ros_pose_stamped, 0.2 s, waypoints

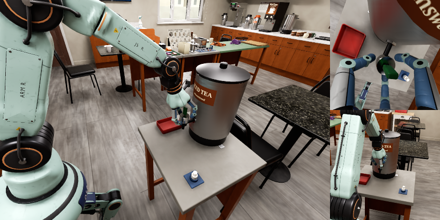R 499 26 962, 36 -2 -93, 2 -100 3, 51, tips 0 -33 147, 29 17 147, -29 16 146. Camera 211 -436 1365, 32 76 -57, 93 -37 3
pose: {position: {x: 0.4994, y: 0.0257, z: 0.9618}, orientation: {x: 0.983, y: 0.012, z: 0.181, w: 0.014}}
gripper: {position: 0.0507}
thumb: {thumb_x: 0.0000, thumb_y: -0.0334, thumb_z: 0.1468}
index: {index_x: 0.0289, index_y: 0.0169, index_z: 0.1467}
middle: {middle_x: -0.0287, middle_y: 0.0165, middle_z: 0.1464}

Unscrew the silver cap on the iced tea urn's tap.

pose: {position: {x: 0.4993, y: 0.0259, z: 0.9619}, orientation: {x: 0.983, y: 0.014, z: 0.182, w: 0.015}}
gripper: {position: 0.0490}
thumb: {thumb_x: 0.0000, thumb_y: -0.0303, thumb_z: 0.1468}
index: {index_x: 0.0269, index_y: 0.0155, index_z: 0.1467}
middle: {middle_x: -0.0267, middle_y: 0.0154, middle_z: 0.1464}
